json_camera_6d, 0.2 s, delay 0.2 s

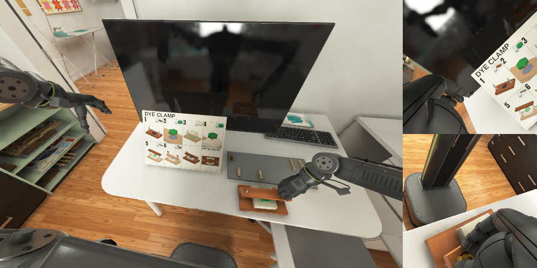R 355 249 540, 21 63 75, -91 40 -7, 13, tips 13 26 105, 18 51 105, 4 52 105, -11 53 102, -23 54 92. L -334 -44 434, 0 70 72, -17 71 -69, 81, tips 13 10 103, 18 -89 104, 3 -90 105, -11 -90 102, -24 -88 86. Base. Camera 664, 0 -70 -72
{"right": {"position": [0.355, 0.249, 0.540], "rotation": [0.345, 0.670, -0.657, -0.915, 0.397, -0.075], "gripper": 0.013, "thumb": [0.013, 0.026, 0.105], "index": [0.018, 0.051, 0.105], "middle": [0.004, 0.052, 0.105], "ring": [-0.011, 0.053, 0.102], "little": [-0.023, 0.054, 0.092]}, "left": {"position": [-0.334, -0.044, 0.434], "rotation": [0.985, 0.122, -0.121, -0.172, 0.706, -0.687], "gripper": 0.081, "thumb": [0.013, 0.010, 0.103], "index": [0.018, -0.089, 0.104], "middle": [0.003, -0.090, 0.105], "ring": [-0.011, -0.090, 0.102], "little": [-0.024, -0.088, 0.086]}, "base": [0.000, 0.000, 0.000]}

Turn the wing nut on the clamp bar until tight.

{"right": {"position": [0.344, 0.247, 0.542], "rotation": [-0.717, 0.496, -0.490, -0.683, -0.356, 0.638], "gripper": 0.012, "thumb": [0.013, 0.027, 0.105], "index": [0.018, 0.051, 0.105], "middle": [0.003, 0.051, 0.105], "ring": [-0.011, 0.051, 0.102], "little": [-0.023, 0.054, 0.092]}, "left": {"position": [-0.335, -0.044, 0.434], "rotation": [0.985, 0.122, -0.121, -0.172, 0.705, -0.688], "gripper": 0.081, "thumb": [0.013, 0.010, 0.103], "index": [0.018, -0.089, 0.104], "middle": [0.003, -0.090, 0.105], "ring": [-0.011, -0.090, 0.102], "little": [-0.024, -0.088, 0.086]}, "base": [0.000, 0.000, 0.000]}
